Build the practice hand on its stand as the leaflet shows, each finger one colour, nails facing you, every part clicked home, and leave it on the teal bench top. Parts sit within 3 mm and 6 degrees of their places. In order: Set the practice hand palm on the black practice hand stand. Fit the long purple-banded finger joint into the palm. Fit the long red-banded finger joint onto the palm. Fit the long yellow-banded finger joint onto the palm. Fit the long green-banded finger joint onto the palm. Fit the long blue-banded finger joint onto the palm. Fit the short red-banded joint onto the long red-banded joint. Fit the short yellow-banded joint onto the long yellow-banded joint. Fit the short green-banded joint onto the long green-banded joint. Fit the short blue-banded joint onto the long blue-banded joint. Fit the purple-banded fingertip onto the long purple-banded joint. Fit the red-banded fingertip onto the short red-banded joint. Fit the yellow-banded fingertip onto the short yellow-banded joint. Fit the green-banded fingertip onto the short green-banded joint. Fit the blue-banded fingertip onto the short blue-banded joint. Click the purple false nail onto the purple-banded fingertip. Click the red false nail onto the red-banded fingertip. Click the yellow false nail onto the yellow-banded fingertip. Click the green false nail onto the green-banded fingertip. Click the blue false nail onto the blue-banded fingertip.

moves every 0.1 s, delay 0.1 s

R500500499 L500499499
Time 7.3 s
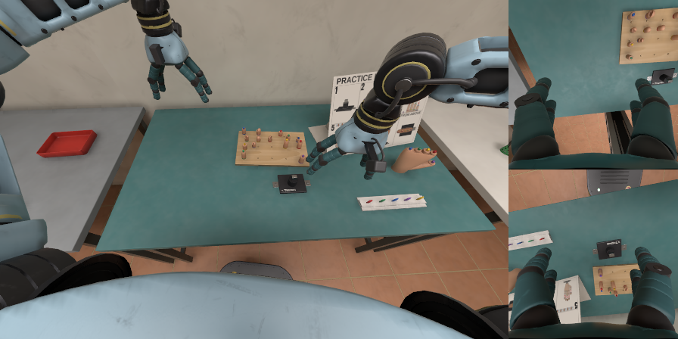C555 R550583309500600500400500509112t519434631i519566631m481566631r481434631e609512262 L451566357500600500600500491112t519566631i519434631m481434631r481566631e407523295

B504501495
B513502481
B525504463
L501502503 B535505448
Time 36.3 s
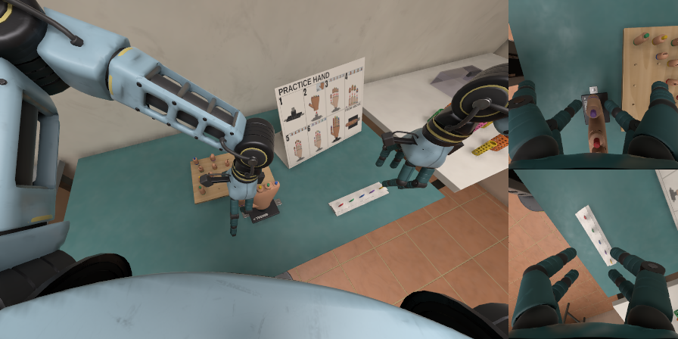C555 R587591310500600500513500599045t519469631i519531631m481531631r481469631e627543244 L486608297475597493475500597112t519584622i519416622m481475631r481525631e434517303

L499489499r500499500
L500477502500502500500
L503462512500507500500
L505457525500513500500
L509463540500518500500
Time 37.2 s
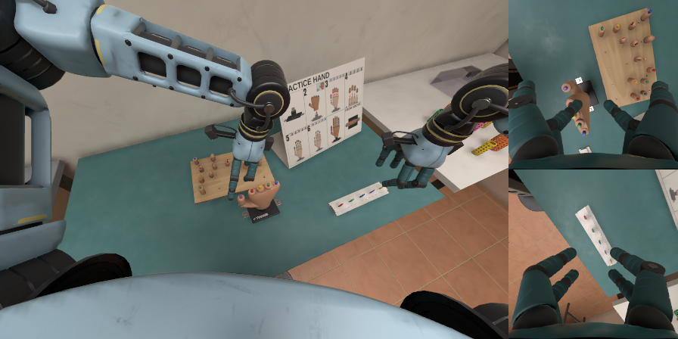C555 R587591310500600500513500599045t519469631i519531631m481531631r481469631e627543244 L491591315475597500502501600112t519584622i519416622m481476631r481524631e433515302

L516536564502528500500
L515539559502526500500e528531512
L513541553502524500500e528532510
L511539541502519499500
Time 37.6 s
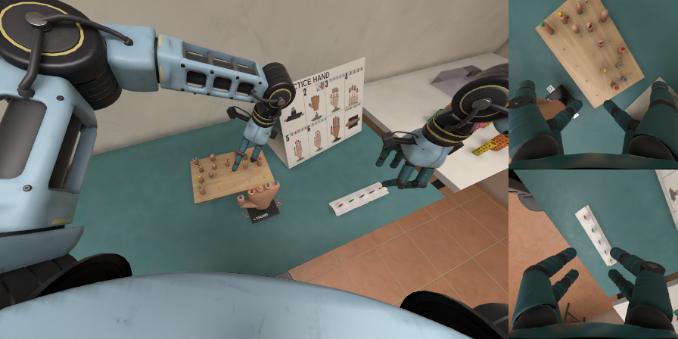C555 R587591309500600500513500599045t519469631i519531631m481531631r481469631e627543244 L497603338475597507535502594112t519584622i519416622m481476631r481524631e443526307

L508537530502514499500
L504531517
L501525508502504499500
L500515502
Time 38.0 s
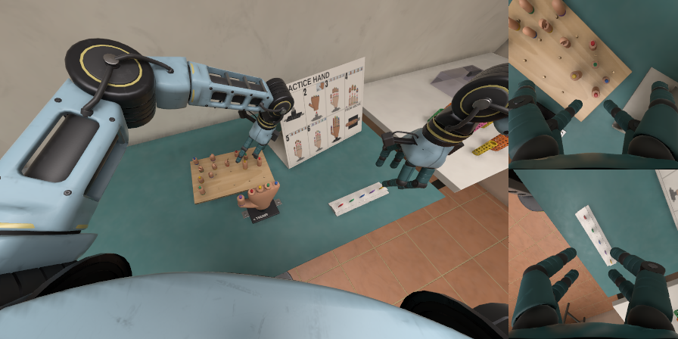C555 R587591309500600500513500599045t519469631i519531631m481531631r481469631e626543244 L500616351477597512551502586112t519584622i519416622m481476631r481524631e450536309

hold
hold
hold
hold
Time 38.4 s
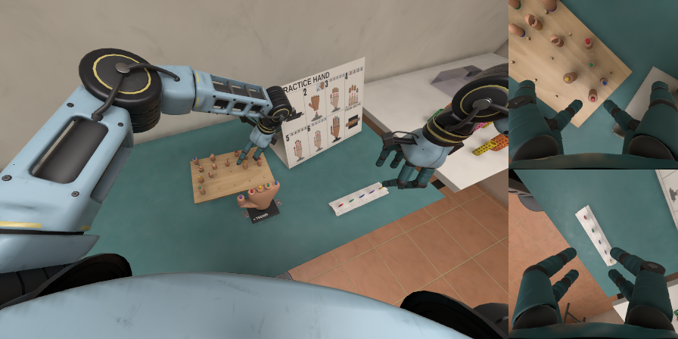C555 R587591309500600500513500599045t519469631i519531631m481531631r481469631e627543244 L501620352478597513553500585112t519584622i519416622m481476631r481524631e450538310

L499506499
L499514498
L499523498
L499527499
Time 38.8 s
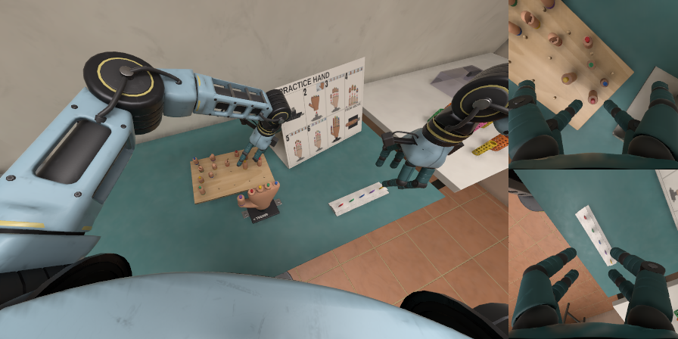C555 R587591309500600500513500599045t519469631i519531631m481531631r481469631e627543244 L501623352478597513553500585112t519584622i519416622m481476631r481524631e450539310

L499524499
L499517499
L499509499
hold
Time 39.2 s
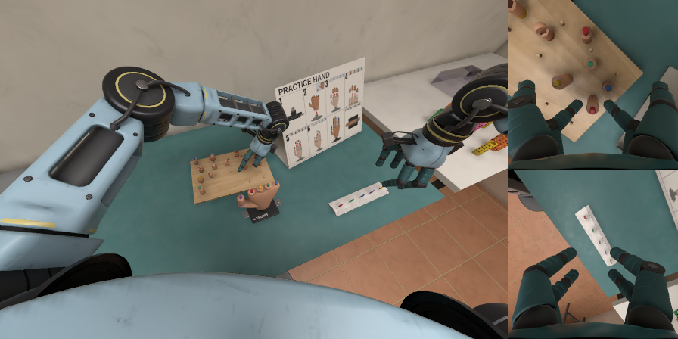C555 R587591309500600500513500599045t519469631i519531631m481531631r481469631e626543244 L501631351478597513553500585112t519584622i519416622m481476631r481524631e452544310

L499500499
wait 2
Lm500509501r500491501
Lm500514498r500486498
Lm500514497r500486497
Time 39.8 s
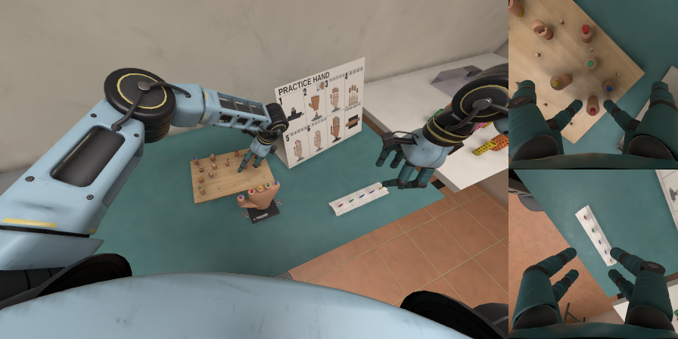C555 R587591309500600500513500599045t519469631i519531631m481531631r481469631e626543244 L501631351478597513553500585112t519584622i519416622m481477632r481523632e452545310

Lm500515496r500485496
Lm500515494r500484494
Lm500516493r500484493
hold
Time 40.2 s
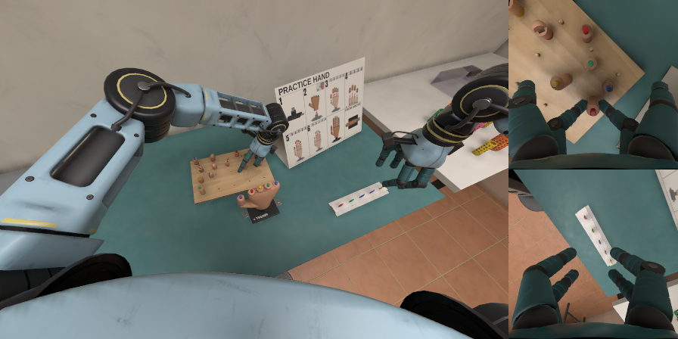C555 R587591309500600500513500599045t519469631i519531631m481531631r481469631e626543244 L501631351478597513553500585112t519584622i519416622m481485631r481514631e452545310

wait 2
L499488498
L498475496500498500500
L497460485500492500500
L496451472500484500500
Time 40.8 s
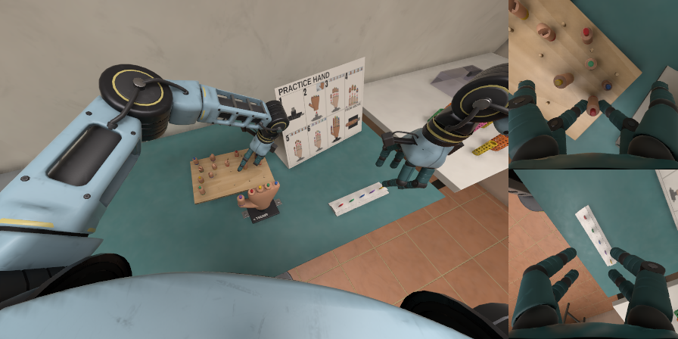C555 R587591309500600500513500599045t519469631i519531631m481531631r481469631e626543244 L501628351478597513552500585112t519584622i519416622m481485631r481514631e451542310

L494446457500478500500
L493446447500473500500e484460491
L493447441499471501500e485461488
L493449439498469501500e487464487
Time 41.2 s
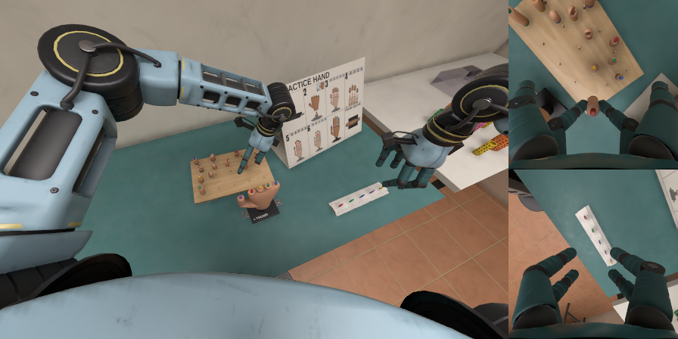C555 R587591309500600500513500599045t519469631i519531631m481531631r481469631e627543244 L499610338476597509531499595112t519584622i519416622m481486631r481514631e445529308

L493451440498470501500
L494454442498472501500
L494460447498477501500
L495468454498481501500
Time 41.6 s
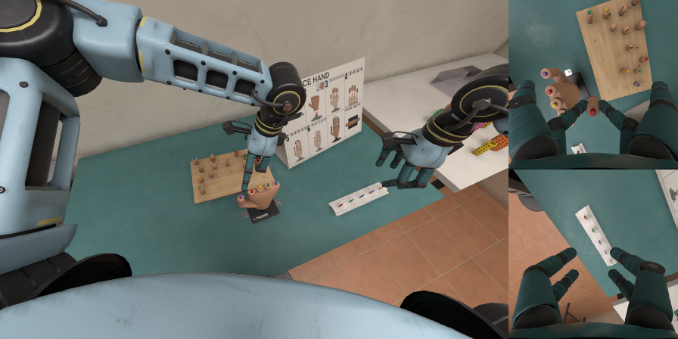C555 R587591310500600500513500599045t519469631i519531631m481531631r481469631e627543244 L498593317475597500496499600112t519584622i519416622m481485631r481514631e440517303

L496481463498486500500
L496493471499491500500
L497505481499495500500
L498512490
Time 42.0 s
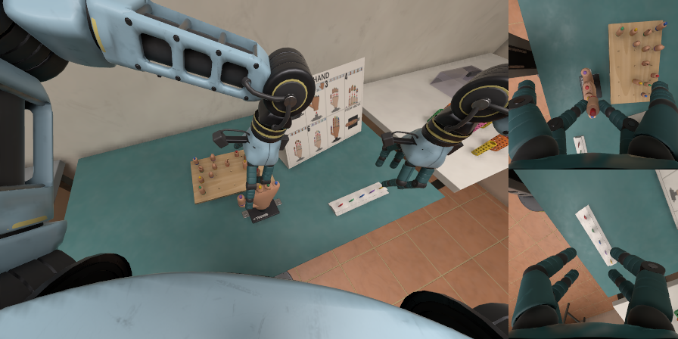C555 R587591310500600500513500599045t519469631i519531631m481531631r481469631e627543244 L497584303475597495477499597112t519584622i519416622m481485631r481514631e436511300

L499511496
hold
L499501499
hold
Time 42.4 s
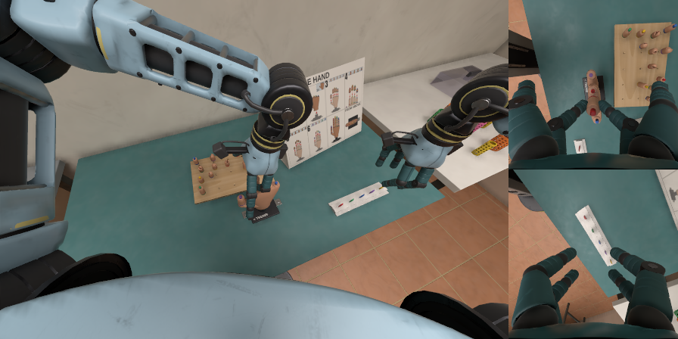C555 R587591310500600500513500599045t519469631i519531631m481531631r481469631e627543244 L496588301475597494475500597112t519584622i519416622m481485631r481514631e437512300

hold
L495502499
L492504498
L491507497
L493509497
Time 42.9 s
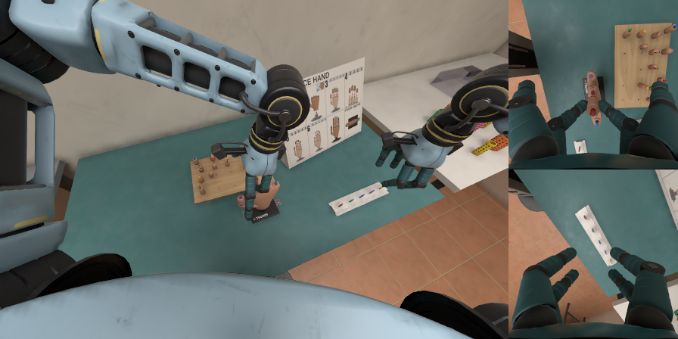C555 R587591310500600500513500599045t519469631i519531631m481531631r481469631e626543244 L495589301475597494475500597112t519584622i519416622m481485631r481514631e436512300

L496510498
L498510499
L499509499
L499509499
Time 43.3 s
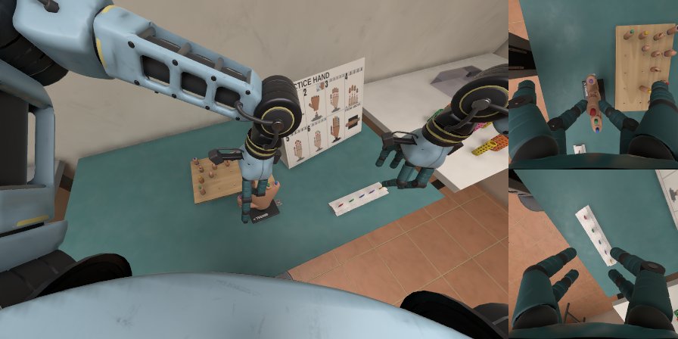C555 R587591310500600500513500599045t519469631i519531631m481531631r481469631e627543244 L494592300475597494475500597112t519584622i519416622m481485631r481514631e436513301

L499508499
L498508499
L498508499
L498509499
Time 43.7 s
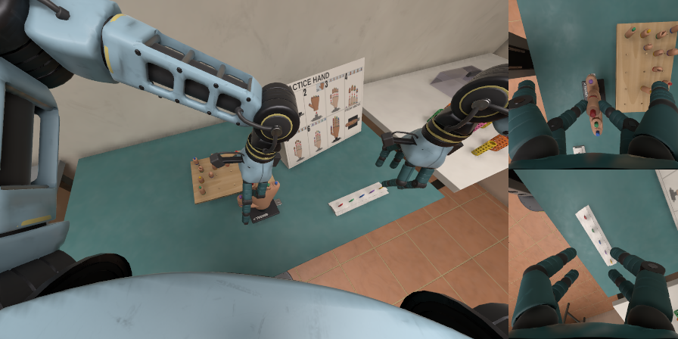C555 R587591310500600500513500599045t519469631i519531631m481531631r481469631e627543245 L494594301475597494475500597112t519584622i519416622m481486630r481514630e436514302

L498509499
L498509499
L498507499
L498506499
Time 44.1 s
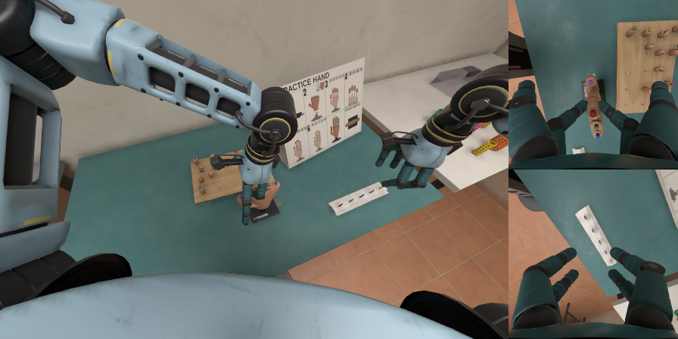C555 R587592310500600500513500599045t519469631i519531631m481531631r481469631e627543245 L494596301476597494475500597112t519584622i519416622m481486630r481514630e436515302

L498503499
L498500499
L499499499
L499500499
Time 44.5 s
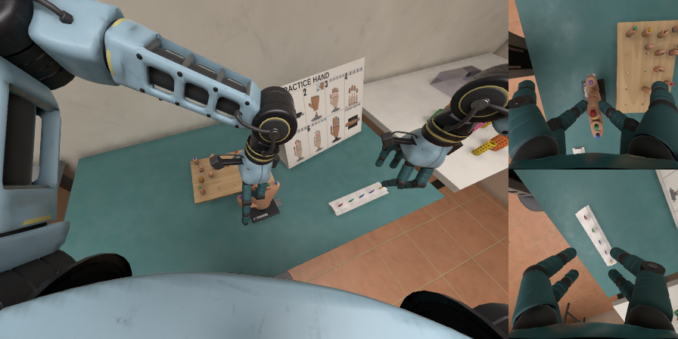C555 R587592310500600500513500599045t519469631i519531631m481531631r481469631e626543245 L494596301476597494475500597112t519584622i519416622m481486630r481514630e436515302

hold
hold
Lm500490500r500509500
Lm500491499r500507498
Lr500507498
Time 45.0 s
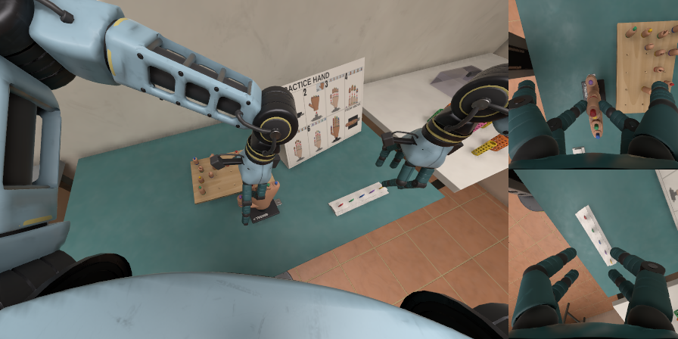C555 R587591310500600500513500599045t519469631i519531631m481531631r481469631e627543244 L494596300475597494475500597112t519584622i519416622m481483630r481517630e436515302

Lm500492500r500509500
Lm500497501r500505502
Lr500502502
hold
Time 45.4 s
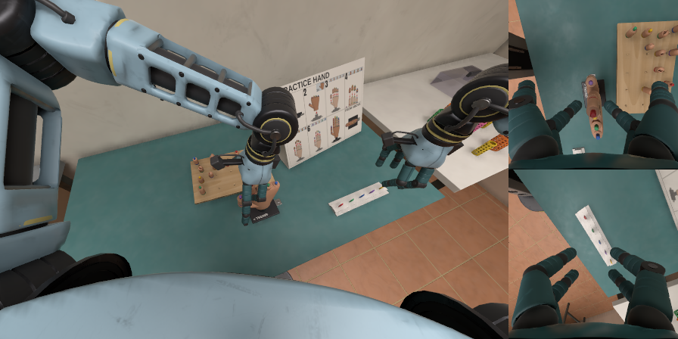C555 R587591310500600500513500599045t519469631i519531631m481531631r481469631e627543244 L494596300475597494475500597112t519584622i519416622m481475630r481525630e436515302

Lm500501501r500499501
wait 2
L498488499
L498475501500499500500
L497461510500496500500
L496456521500493500500
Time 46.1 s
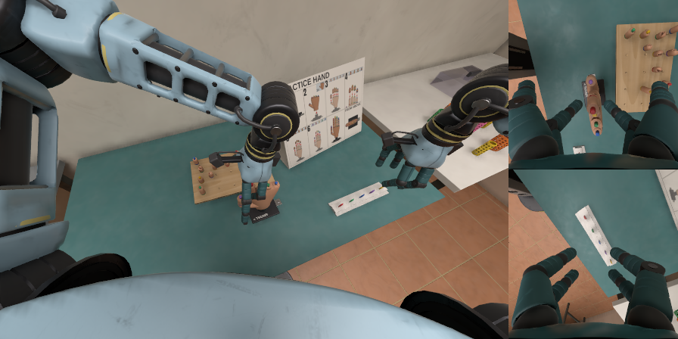C555 R587591310500600500513500599045t519469631i519531631m481531631r481469631e626543244 L494592300475597494475500597112t519584622i519416622m481476631r481524631e435513301

L494465533500491500500e493493494
L492481542500490500500
L491505551500488501500
L490526556500485501500
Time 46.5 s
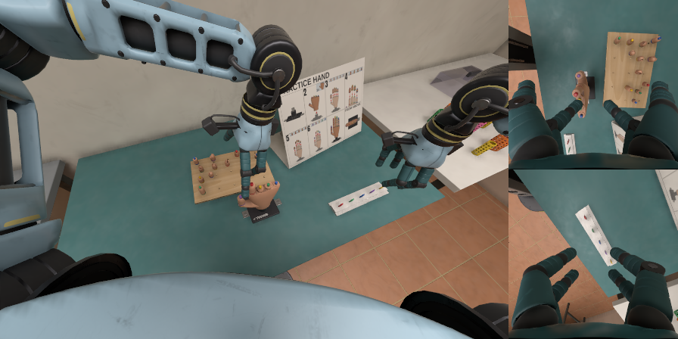C555 R587591310500600500513500599045t519469631i519531631m481531631r481469631e627543245 L492580311476597491466500594112t519584622i519416622m481476631r481524631e432511299

L489544558500484501500
L490554556501483500500
L491559549502484500500
L492560540502486500500
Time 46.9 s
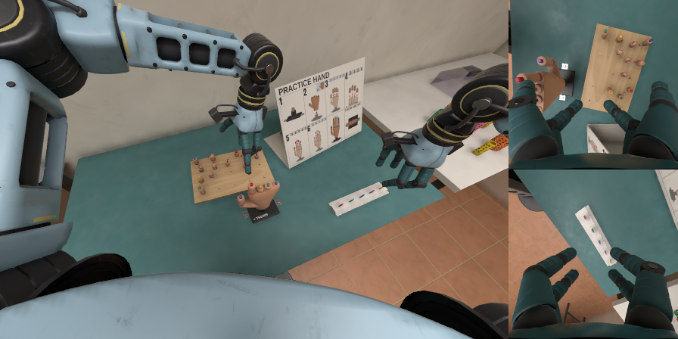C555 R587591310500600500513500599045t519469631i519531631m481531631r481469631e627543244 L489592330477596485449502586112t519584622i519416622m481476631r481524631e435520304

L494556526502489500500
L496550514502493500500
L498539505502496499500
L499529501
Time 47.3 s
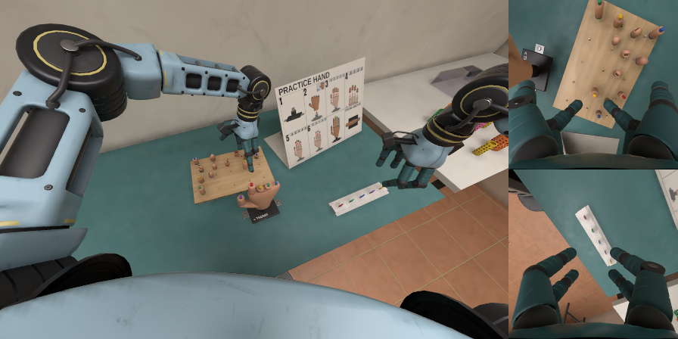C555 R587591309500600500513500599045t519469631i519531631m481531631r481469631e627543244 L487612342479596482437501577112t519584622i519416622m481476631r481524631e440532309

L499517500
hold
L499502499501500500500
L499500499
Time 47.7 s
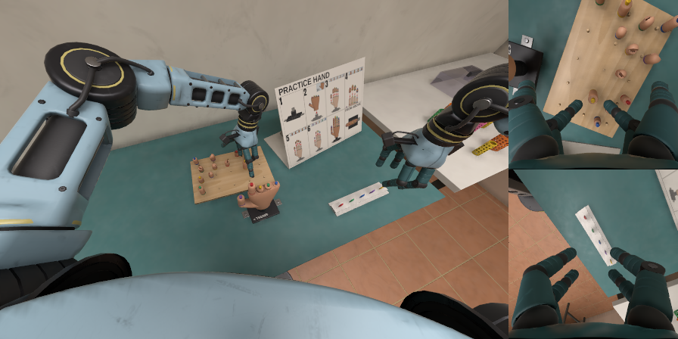C555 R587591309500600500513500599045t519469631i519531631m481531631r481469631e627543244 L487620342480597483435500576112t519584622i519416622m481476631r481524631e441536310

hold
L499501499
L499506499
L499513499
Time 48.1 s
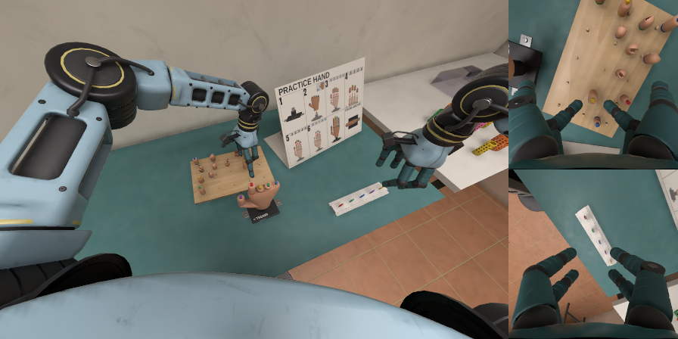C555 R587591309500600500513500599045t519469631i519531631m481531631r481469631e627543244 L487620342480597483435500576112t519584622i519416622m481476631r481524631e441536310

L499521499
L499525498
L499522498
L499516499
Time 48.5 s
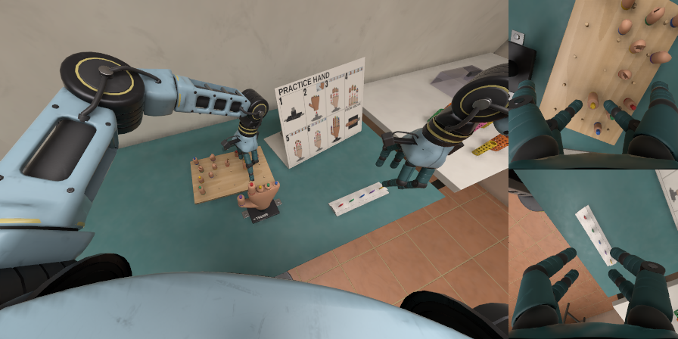C555 R587591309500600500513500599045t519469631i519531631m481531631r481469631e627543244 L487626342480596483435500576112t519584622i519416622m481476631r481524631e442540311

hold
L499503499
hold
hold
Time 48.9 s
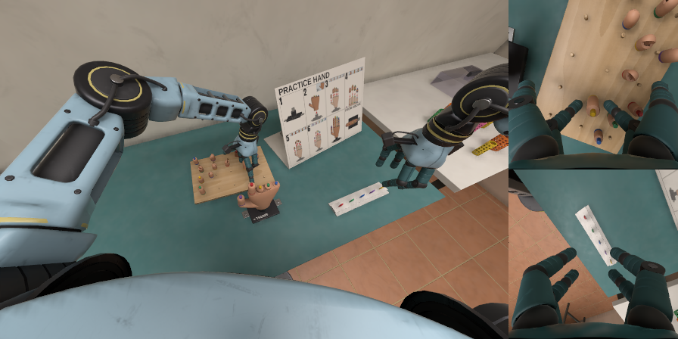C555 R587591309500600500513500599045t519469631i519531631m481531631r481469631e627543244 L487631342480597483435500576112t519584622i519416622m481476631r481524631e443542311

Lm500507500r500493500
Lm500513498r500487498
Lm500513498r500487498
Lm500513497r500487497
Lm500513497r500487497
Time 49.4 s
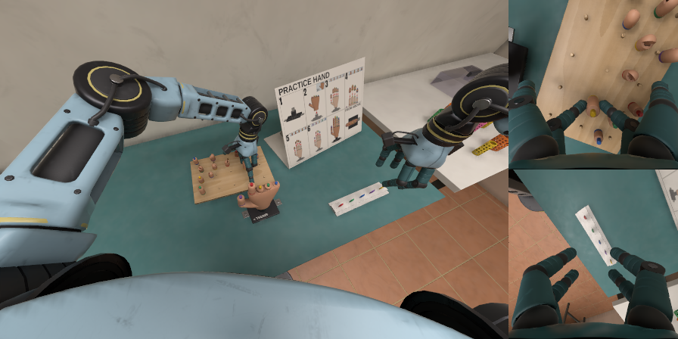C555 R587591309500600500513500599045t519469631i519531631m481531631r481469631e627543244 L487631342480597483435500576112t519584622i519416622m481484630r481516630e443542311

L499500499m500514496r500486496
hold
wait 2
L499489499
L499476497
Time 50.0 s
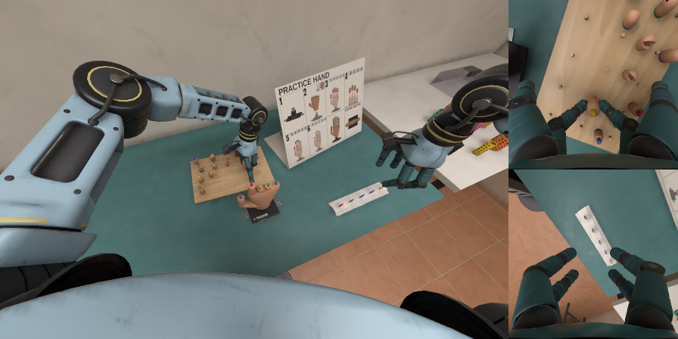C555 R587591309500600500513500599045t519469631i519531631m481531631r481469631e627543244 L487630342480597483435500576112t519584622i519416622m481485631r481515631e443542311

L502457492500502500500e495473496
L504443485500503500500e493464493
L507433477500504500500
L509430471499505500500
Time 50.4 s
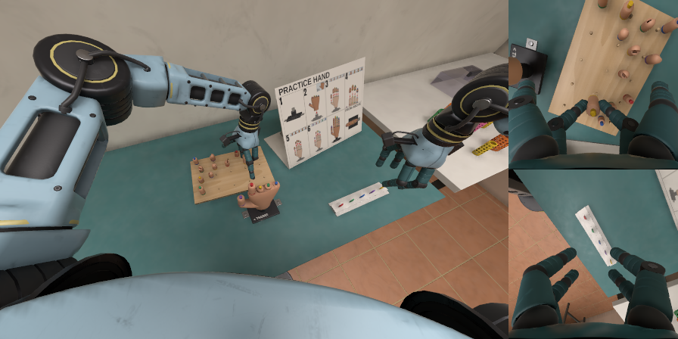C555 R587591309500600500513500599045t519469631i519531631m481531631r481469631e627543244 L488615339480597484437500578112t519584622i519416622m481485631r481515632e440534309

L511429466499506500500
L513432462499506500500
L514439457499506501500
L516449453499506501500
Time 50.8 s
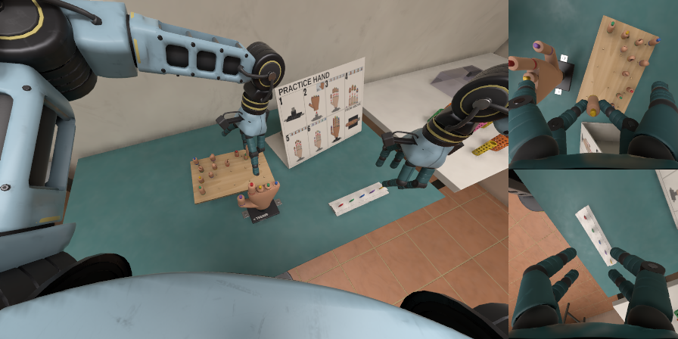C555 R587591309500600500513500599045t519469631i519531631m481531631r481469631e627543244 L493590327479597486443499582112t519584622i519416622m481485631r481515632e437520304

L517466449499505501500
L518484447499505500500
L515503453
L512515463498502500500
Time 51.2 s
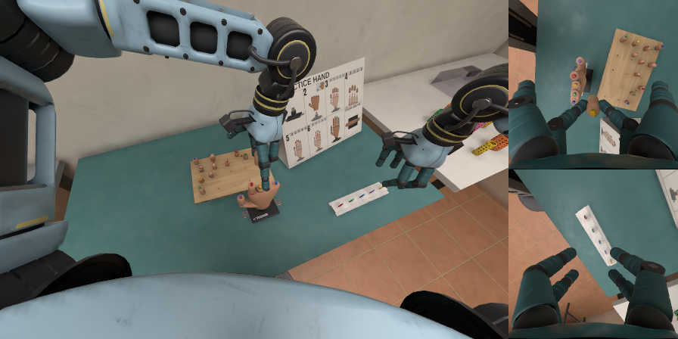C555 R587591310500600500513500599045t519469631i519531631m481531631r481469631e627543244 L499580310478597488448499586112t519584622i519416622m481485631r481515632e438511300

L507521478
L503521489e508504503
L500514497
hold
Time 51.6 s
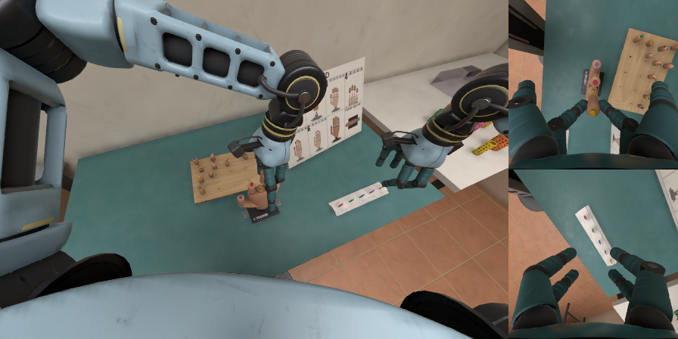C555 R587591310500600500513500599045t519469631i519531631m481531631r481469631e626543244 L502587303477596487449500586112t519584622i519416622m481485631r481515632e441512300

hold
hold
L496501497
L493502496
L492504495
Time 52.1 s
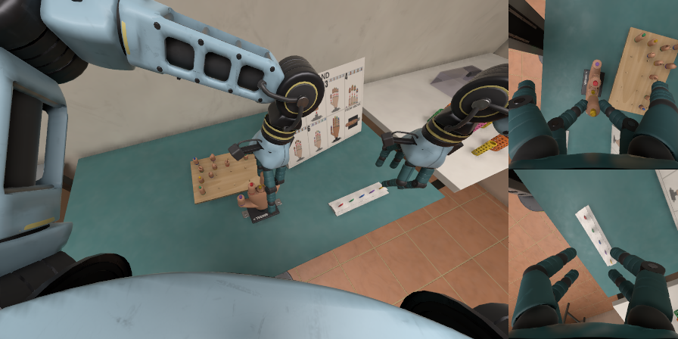C555 R587591310500600500513500599045t519469631i519531631m481531631r481469631e626543244 L502588303477596487449500586112t519584622i519416622m481485631r481515632e441512300

L494506496
L496507497
L498507499
L499507499
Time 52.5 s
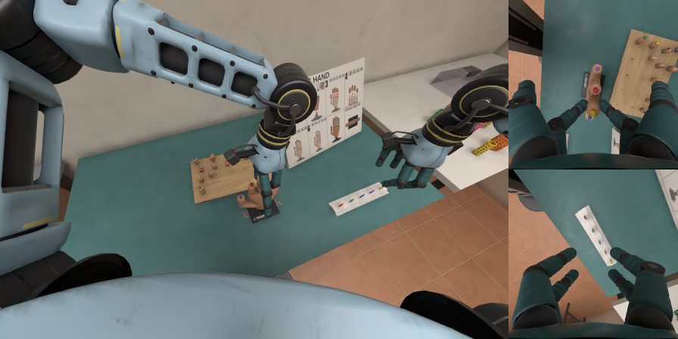C555 R587591310500600500513500599045t519469631i519531631m481531631r481469631e627543244 L500590301477597487449500586112t519584622i519416622m481485631r481515632e440512301

L499508499
L498508499
L498508499
L498509499
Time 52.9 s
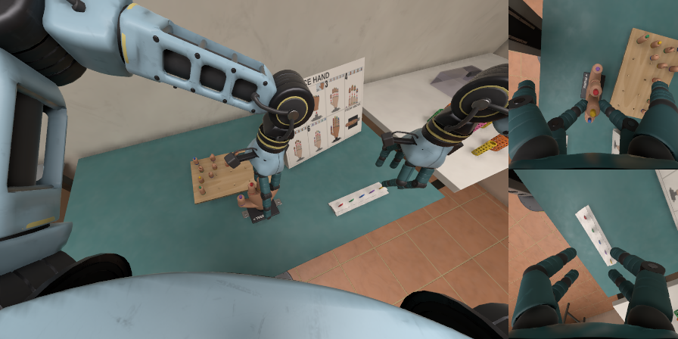C555 R587591310500600500513500599045t519469631i519531631m481531631r481469631e627543244 L500592302478597487449500586112t519584622i519416622m481485631r481515631e440513301

L498510499500501500500
L498510499
L498509499
hold
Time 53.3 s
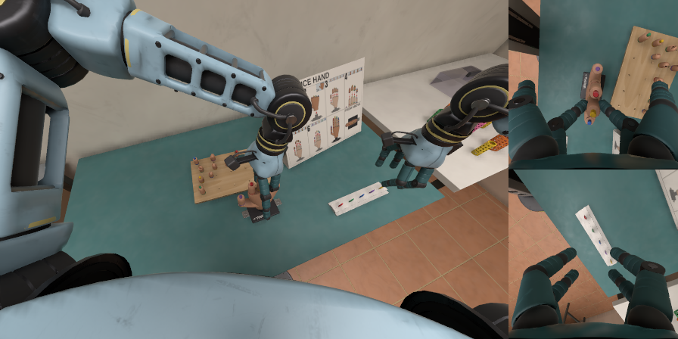C555 R587592310500600500513500599045t519469631i519531631m481531631r481469631e627543245 L500594302478597487450500587112t519584622i519416622m481486631r481515631e440514302

hold
L498503499
L498500499
L498499499
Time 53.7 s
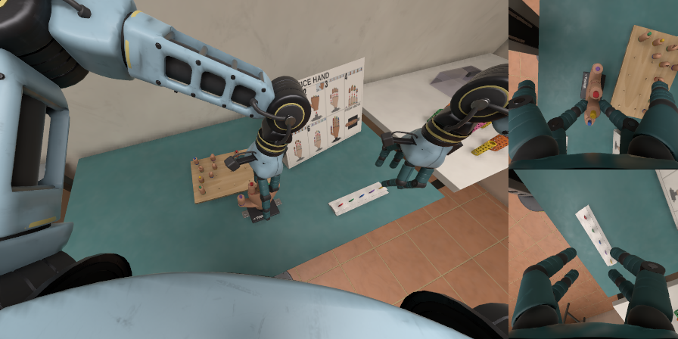C555 R587592310500600500513500599045t519469631i519531631m481531631r481469631e627543245 L500594302478597487450500587112t519584622i519416622m481486631r481515631e440514302

hold
hold
Lm500495500r500505500
Lm500491500r500509500
Lm500492499r500508499
